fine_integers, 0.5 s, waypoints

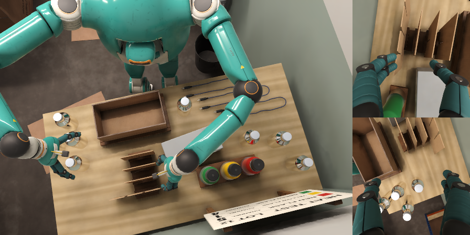R 531 -237 274, 5 33 -94, 99 -14 0, 126, tips 0 -75 146, 12 74 147, -12 74 147. L 605 72 171, 17 -36 -92, -95 -31 -5, 70, tips 0 48 146, 12 -38 147, -12 -38 147. Base. Camera 613 122 1238, -21 1 -98, 2 100 0
53069,-23708,27417,-21882,-18945,-3844,12610,0,-7497,14555,1151,7370,14671,-1152,7373,14670,60509,7225,17092,23312,-17166,5308,6969,0,4844,14605,1151,-3836,14694,-1152,-3835,14694,0,0,0

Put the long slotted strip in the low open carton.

53066,-23712,27412,-21871,-18939,-3857,12610,0,-7487,14560,1151,7360,14675,-1152,7360,14675,65334,4621,14279,22640,-17890,5757,3703,0,2876,14608,1152,-2354,14703,-1151,-2353,14704,-1,2,0
